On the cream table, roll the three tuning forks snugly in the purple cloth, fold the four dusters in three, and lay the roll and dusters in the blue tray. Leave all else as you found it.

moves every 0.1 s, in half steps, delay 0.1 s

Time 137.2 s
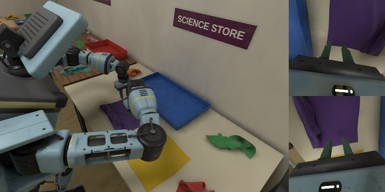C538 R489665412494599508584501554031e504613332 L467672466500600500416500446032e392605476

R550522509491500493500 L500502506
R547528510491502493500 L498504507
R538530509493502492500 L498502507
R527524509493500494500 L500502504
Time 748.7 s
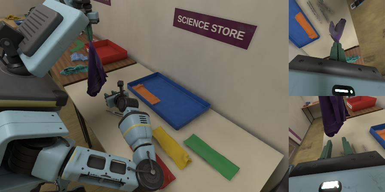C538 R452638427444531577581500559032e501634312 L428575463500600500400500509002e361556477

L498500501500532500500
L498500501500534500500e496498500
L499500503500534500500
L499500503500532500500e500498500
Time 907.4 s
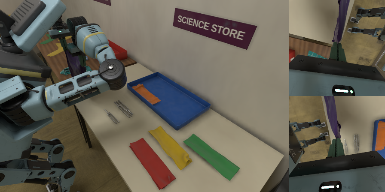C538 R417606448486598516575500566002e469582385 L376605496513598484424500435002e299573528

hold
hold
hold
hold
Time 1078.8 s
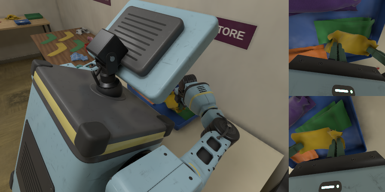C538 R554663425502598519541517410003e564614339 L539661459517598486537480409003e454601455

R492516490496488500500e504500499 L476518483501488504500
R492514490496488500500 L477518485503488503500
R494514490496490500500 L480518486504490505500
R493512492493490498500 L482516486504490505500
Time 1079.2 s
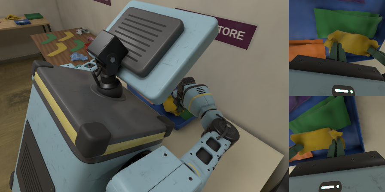C538 R552666423501599516549514414003e565614339 L534665455515598490546484413003e449602457

R495516491492490497500 L482518486504490505500
R493514492492492497500 L482518487504490505500
R495514491493492498500 L484516487504490505500
R495512493495494498500 L488514490504492505500
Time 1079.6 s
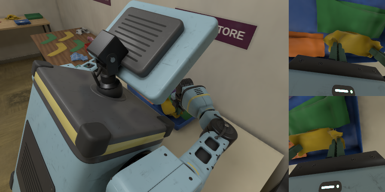C538 R550669421502599511554508417003e563615340 L531668452513599494552488416003e448603457

R498508494496496500500 L491510493503494503500
R497504499497496499500 L494506496
hold
hold
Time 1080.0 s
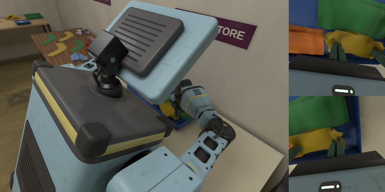C538 R550671421502600509557506418003e562615340 L529670451511599496556490417003e447603457

hold
hold
R499504496498498501500 L497502497503498503500
R498506494496498500500 L492506495504496505500
R497510493495496498500 L488510492504494505500e502492499
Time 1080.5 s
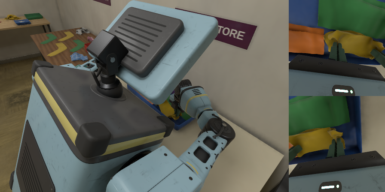C538 R550671420503600507558504419003e562615341 L528671450509600498557493418003e448603457

R495512493495496498500 L488512492504494505500
R495514493495496498500 L490512491504494505500
R496514495495496498500 L491514493504496505500
R499512496495498498500 L492512497506498504500
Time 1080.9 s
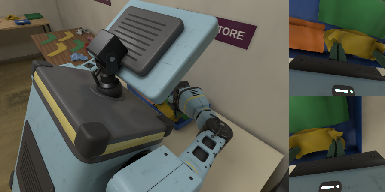C538 R549674419504600504560501420003e561616341 L526673449506600501560497420003e448602457

R499512496 L494514496503498503500
R497512497497500497500 L497512497503498503500
R497510497 L497510499
R499506498 L497506499
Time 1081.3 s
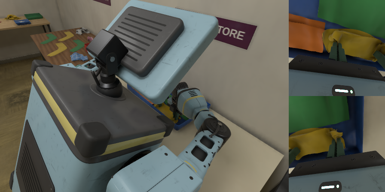C538 R548676418506600502561498420003e560617342 L525676448504600504561500421003e449603457

hold
R500504500
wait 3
L501502502
hold
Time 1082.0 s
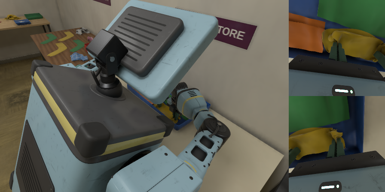C538 R548676418505600502561498420003e560617342 L525676448504600504561500421003e449603457

L500504500
hold
R502504499500500500510 L500502500500500500510
R501504497500500500507 L500502500500500500507
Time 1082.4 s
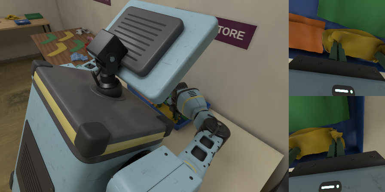C538 R548676418505600502561498420009e560617342 L525677448504600504561500421005e449604457

R501504497500500500506 L499502503500500500509
R503502497 L499498503
R505502496498500501510 L498496505500500500505
R504500494 L498498505
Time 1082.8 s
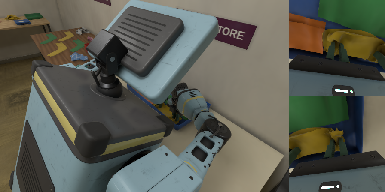C538 R549677417505600501561498420021e560617341 L525677449504600504561500421019e448604457

R504500494500500500505 L496502506500500500504
R504502494 L495504504
R505504496500500500506 L497504503500500500505
R505504496 L498504505
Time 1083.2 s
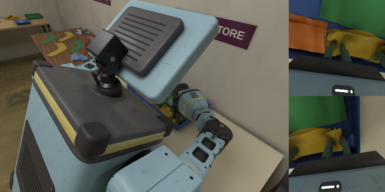C538 R550677416505600501561498421032e561617340 L524677450504600504561500421028e448604457

R504504494500500500505 L498504505500500500504
R506504493 L496502506
R504504494500500500506 L495502504500500500505
R504504494 L497504503
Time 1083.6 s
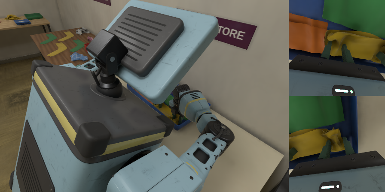C538 R551678415505600502561498421043e562618339 L523678451504600504561500421037e447604457

R504504494 L497504503
R505504496 L497502503
R502504499 L499502503
hold
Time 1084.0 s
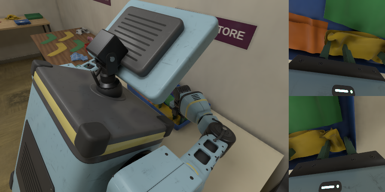C538 R551678414505600502561498421043e563618338 L523678451504600504561500421037e446604458

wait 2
R500496500 L500496500
R500488500 L500488500
R501482502 L501480502
R500478500 L500478500
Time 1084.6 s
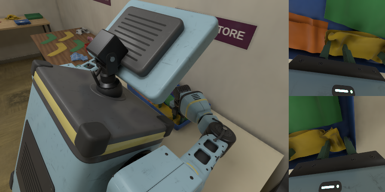C538 R551676414505600501561498421043e563617338 L523676451504600504561500421037e446603458

R500476500 L500478500
R500478500 L500478500
R500482500 L500482500
R500486500 L500486500
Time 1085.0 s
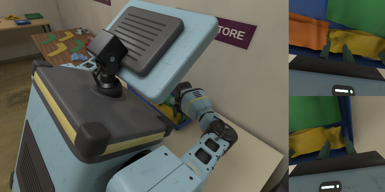C538 R551672414505600501561498421043e564615338 L523671451504600504561500421037e445601458

R500492500 L500492500
hold
R500500500
hold
R499500503 L500498500
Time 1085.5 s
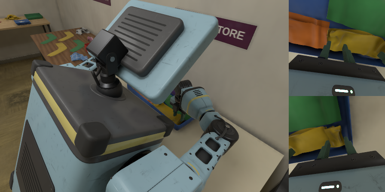C538 R551670414505600501561498421043e564615338 L523670451504600504561500421037e445601458

R495502510 L499490503
R492504518500498500500 L499480503
R491508521 L497472503
R492510518 L495468504
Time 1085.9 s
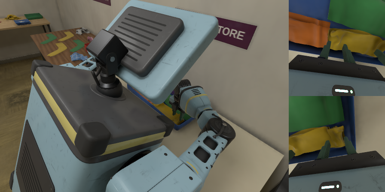C538 R550671417505600501561498421043e561615341 L522666452504600504561500421037e444599458

R494512511 L492468507
R495514504 L490468506
R498518501 L487470505
R501518502 L484470504e484480504
